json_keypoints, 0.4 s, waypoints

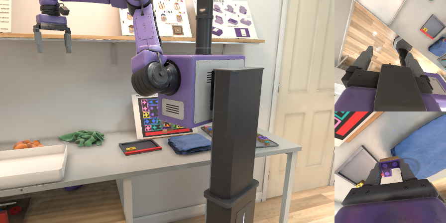R 439 -184 108, 0 -1 -100, -71 -70 1, 51. L 443 408 539, 0 0 -100, 0 -100 0, 94. Base. Camera -539 753 526, 70 -67 -23, -69 -72 0
{"right": {"points": [439.2, -183.0, 227.7, 464.1, -159.1, 107.5, 413.8, -208.6, 108.0]}, "left": {"points": [442.5, 408.1, 659.2, 442.6, 351.2, 539.1, 442.6, 465.2, 539.2]}, "base": [0.0, 0.0, 0.000]}

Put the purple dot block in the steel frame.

{"right": {"points": [541.2, -27.7, 223.1, 555.0, 1.6, 103.2, 527.2, -56.6, 103.1]}, "left": {"points": [442.5, 408.3, 659.1, 442.4, 351.3, 539.1, 442.5, 465.3, 539.1]}}
